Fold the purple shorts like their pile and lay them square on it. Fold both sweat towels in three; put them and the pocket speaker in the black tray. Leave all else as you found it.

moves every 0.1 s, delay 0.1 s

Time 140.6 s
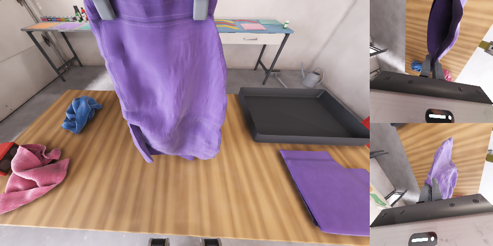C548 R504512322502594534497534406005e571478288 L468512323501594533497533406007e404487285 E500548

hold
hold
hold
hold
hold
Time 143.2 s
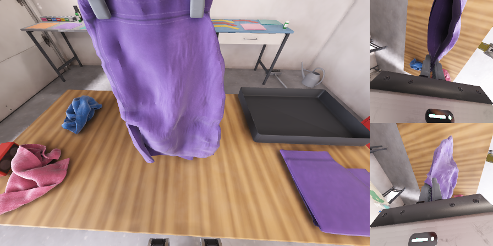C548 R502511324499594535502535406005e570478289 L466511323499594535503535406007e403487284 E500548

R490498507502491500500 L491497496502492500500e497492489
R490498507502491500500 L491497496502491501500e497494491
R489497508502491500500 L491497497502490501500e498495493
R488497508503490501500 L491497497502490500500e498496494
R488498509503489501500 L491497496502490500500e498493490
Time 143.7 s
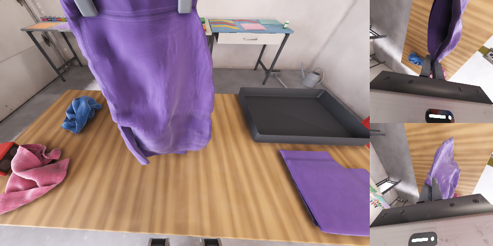C548 R497510328493593537517537409005e568480291 L461510321493592538517538409007e401484279 E500548

R487498509503489501500 L491497495502489501500e499490487
R486498509503488501500 L491497495503488501500e500491489
R486498509503488501500 L491497496503488501500e500493492
R485498509503488501500 L491498496503488501500
R485498510503488501500 L492498495503487502500
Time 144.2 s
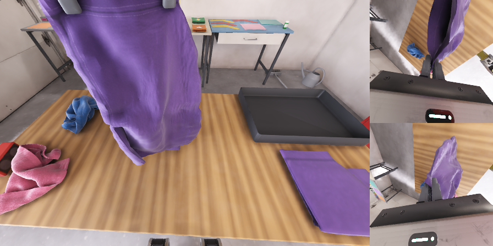C548 R490509332484591539535542416005e565482293 L456509319484591539535542416006e400480274 E500548

R484498510503487501500 L492497495503487502500
R484499509502487502500 L492497496503487502500
R483499509503486502500 L492498496502487502500
R483500509503486502500 L493499496502486502500e506491492
R483500509503487503500 L493499496503486502500e507487487
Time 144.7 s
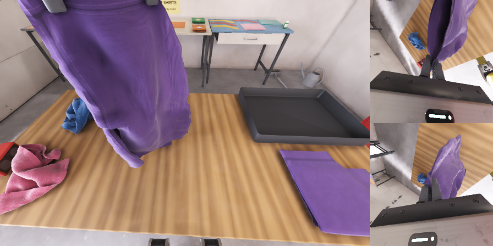C548 R481509337472588538552547429005e561486297 L452508316472588539551548429006e402477272 E500548

R483500508503487503500 L494498495503486502500e508488490
R482499508503486503500 L495498495502487502500e508492496
R482500508502486502500 L495499497502487502500e508494499
R483501507502487502500 L495500498502487503500
R483500506502487503500 L495499497502486503500
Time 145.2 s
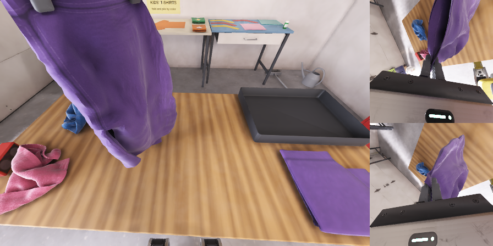C548 R472509342459585533566552446005e556490300 L449507314459585534565553446006e406472268 E500548

R483500506503487504500 L497499497502487503500
R483500506502487504500 L497499497502487503500
R483501505502488503500 L497500498502487503500
R484501505502488503500 L497500498502488503500e511494499
R485501504502488503500 L498500498501489503500e512492496
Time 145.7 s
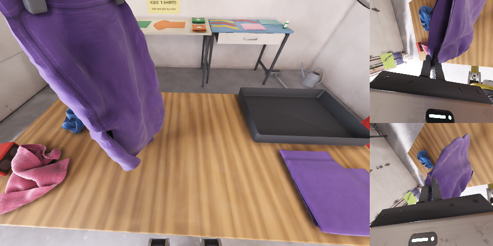C548 R462509345448581525573558465005e550495303 L447507313448581525573558465006e411470269 E500548

R486500504501489503500 L499499499501489503500
R486500503501490503500 L499500500501489503500e514492497
R486501503501490503500 L498500500501490503500
R487501502501490503500 L499500499501490502500e513493496
R488501502501491503500 L499500499501491502500
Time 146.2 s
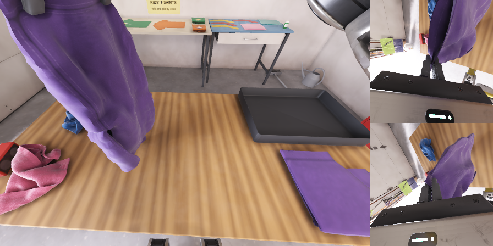C548 R455510347439578515576563481005e542499304 L446507313439578515576563481006e417466268 E500548

R489501502501491502500 L499500500501491503500e513495497
R490501502500492502500 L499500500501492503500
R490501501500493502500 L500500500501493502500e512495498
R491500501500494502500 L500500500500493501500
R493501500501494502500 L500500500500494502500e510497499
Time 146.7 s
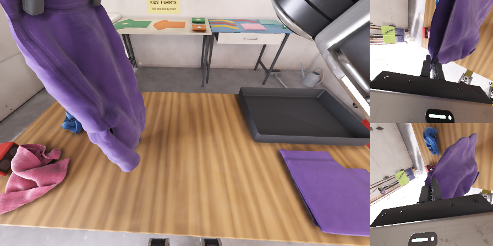C548 R449510348434575505575566493005e534501303 L445508313434575506575566494006e424463266 E500548

R496500500
hold
R500499500500500500500
hold
hold
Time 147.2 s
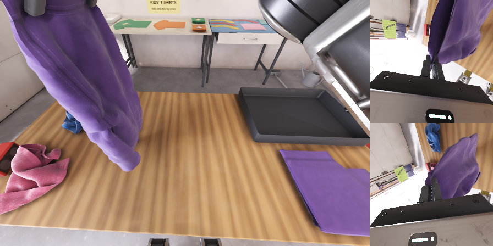C548 R447511348433574502574567498005e530502302 L445508313433574502574567497006e426463266 E500548

hold
hold
hold
hold
hold
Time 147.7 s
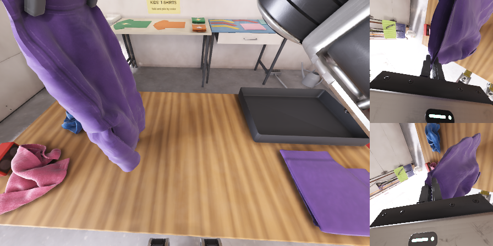C548 R447511348433574502574567498005e530502302 L445508313433574503574567497006e426463266 E500548

hold
hold
hold
hold
hold
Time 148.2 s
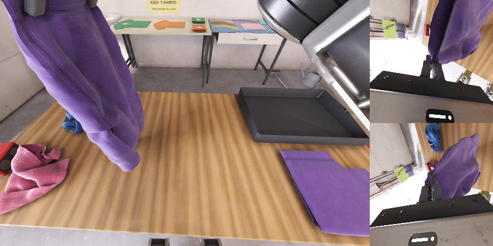C548 R447511348433574502574567498005e530502302 L445508313433574503574567497006e426463266 E500548

hold
hold
hold
hold
hold
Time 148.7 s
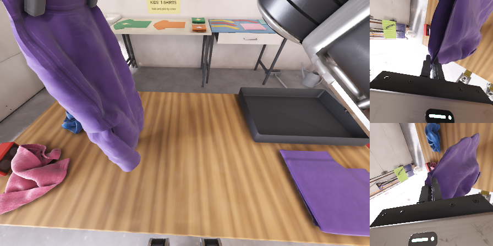C548 R447511348433574502574567498005e530502302 L445508313433574503574567497006e426463266 E500548

hold
hold
R502502498 L503503498
R504506496 L505506496500500499500
R507509495500500499500 L507508495
R508509495 L508509495500500499500
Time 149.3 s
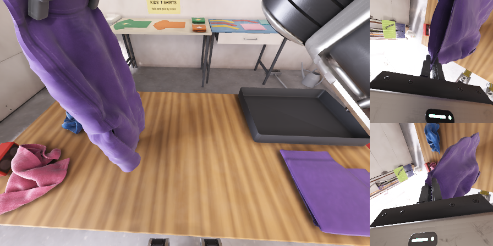C548 R448512348433574502574567498005e533503303 L446509312433574503574567497006e426463266 E500548

R509510494500500498500e517504506 L509511494500499498500
R510511494500500498500e517502505 L510511494
R510513494500500498500 L511512493500500498500
R511513494499499498500 L512513493500500497500
R512514493499499497500 L512514494500500497500
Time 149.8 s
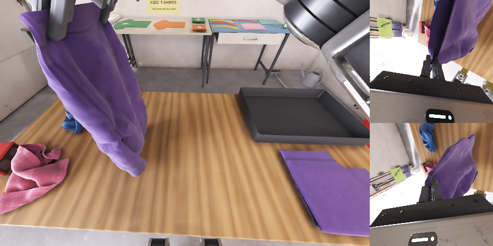C548 R452518345436576502576564497005e542505306 L451515309435576502576565497006e428463267 E500548

R514515493500500497500 L513516494500499497500
R515516493500500497500 L515517493500499497500e508499502
R516517494500500496500 L516517493500500496500e509499502
R517518493500500496500 L517518493500500496500
R518519493500499496500 L518520493500500496500
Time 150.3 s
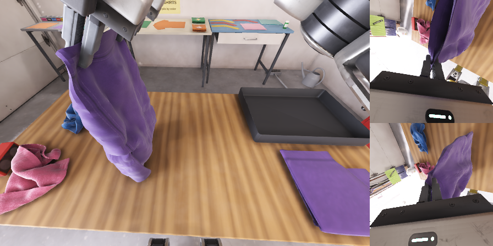C548 R460526341440580502580560497005e552509309 L459523306440580502580560498006e431463269 E500548

R520520494500499495500 L520522493500500495500
R521520494500500494500 L521523493500500495500e507506513
R522521493500500494500 L522524493500500494500e505510518
R523522493499500494500e521504498 L524525494500500494500
R525523494499500494500 L525525494499500493500
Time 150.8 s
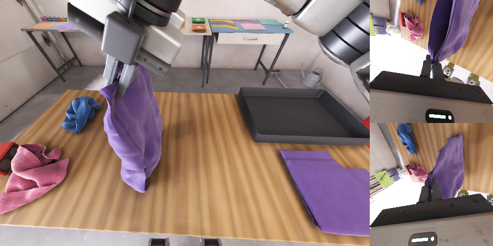C548 R470537338447585502585553498005e562513309 L469535302447585502585553498006e435466275 E500548

R526523494500500493500 L525526494499500493500
R526524494500500493500 L525526494500500493500
R525524495500500493500 L525526494500500492500
R525524495499500492500 L526525495500500492500
R525523495499500492500 L525524496500500492500
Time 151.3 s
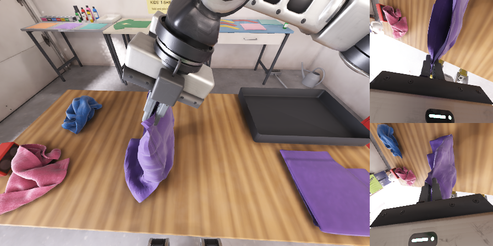C548 R484550335458591502591542497005e572517308 L482549299458591501591542497006e442470281 E500548

R525522496500500492500e512501496 L525523497500500491500e512507508
R524522497500500491500e511500496 L524523497500500491500e512507507
R523521497500500491500e509501497 L523522496500500492500
R523521497499500491500 L522521497499500491500
R522520497499500492500 L522520497499500491500
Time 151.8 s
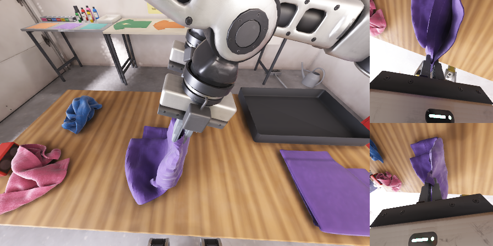C548 R497562333472596501596528497005e579518306 L495562297471596501596529497006e449474286 E500548

R521520498500500492500 L522519497500500491500
R520519498500500491500 L521518497500500491500
R520518498500500491500 L520518498500500491500
R519517498500500491500 L518517498500500491500
R518516498499500492500 L518516498500500492500e507507504
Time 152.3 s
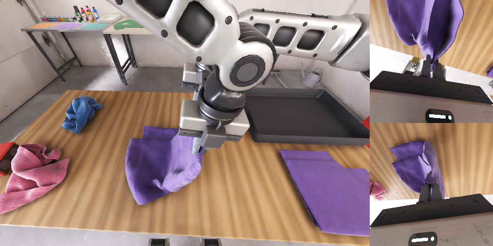C548 R508572331487599501599513497005e582520305 L507573296487599501599513497006e453479291 E500548

R517515499499500492500 L517515498499500492500e507506504
R516514499500500492500 L516514499499500492500e505507505
R514512499500500493500 L514513499500500493500
R514512499500500493500 L514512499500500493500
R513511499500500494500 L513510499500500493500
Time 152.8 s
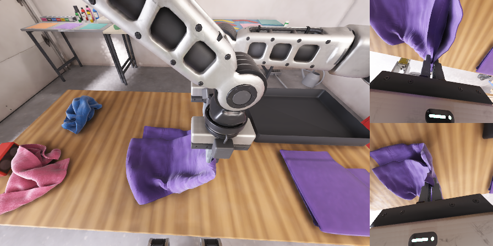C548 R517580331501600500600499497005e583522305 L516581295501600500600499497006e457483293 E500548

R511509500500500495500 L510509500500500494500
R506505500500500497500 L506505500
R502502500500500498500
hold
L500500499
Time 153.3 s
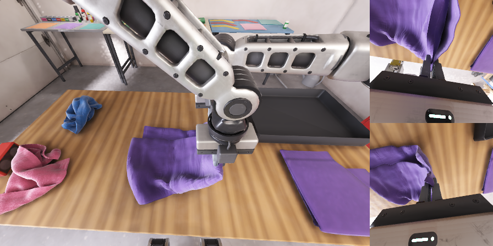C548 R521584330509600500600491497005e583523305 L520584295508600500600492497006e458485295 E500548

R500499500
Re499496500
hold
hold
hold
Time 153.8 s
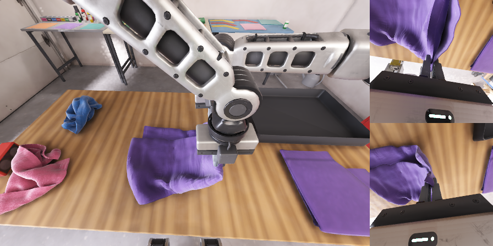C548 R521584330509600500600491497005e583522305 L520584295508600500600492497006e459485295 E500548

hold
R504505500 L504504500500499498500
R509509500500500498500 L509509500499499497500
R513513499500500497500 L512513499499500497500
R515514499500500497500 L514514499500500497500e510513506
R516516499500500496500 L515516499500500496500e509517508
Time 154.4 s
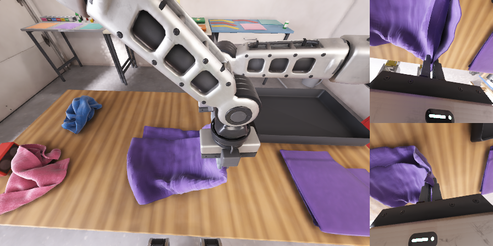C548 R525588330512599500599488497005e585523304 L524588295512599499599488497006e461488296 E500548

R517517500500500496500 L517517499500500495500e507522511
R518519500500500495500 L518519500500500495500e507524511
R519520499500500495500 L519520499500500495500e508526510
R519521499500500495500 L519520499500500495500e508526509
R520520499500500495500 L519520499500500495500e507528509
